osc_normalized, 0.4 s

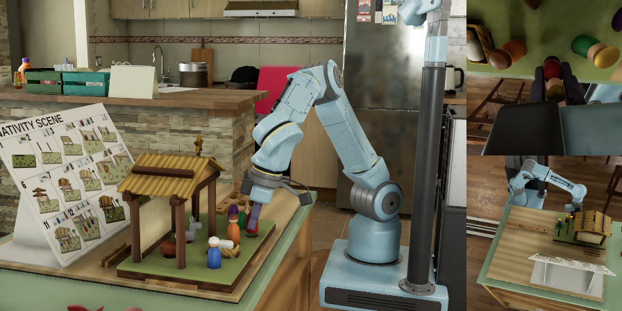R 287 506 66, 25 6 -97, 26 -97 0, 24. Base. Camera -1 1565 446, 29 -93 -21, -95 -30 0

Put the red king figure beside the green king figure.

[-0.004, 0.005, -0.018, 0.000, 0.000, 0.000, 0.60, 0.000, 0.000, 0.000]
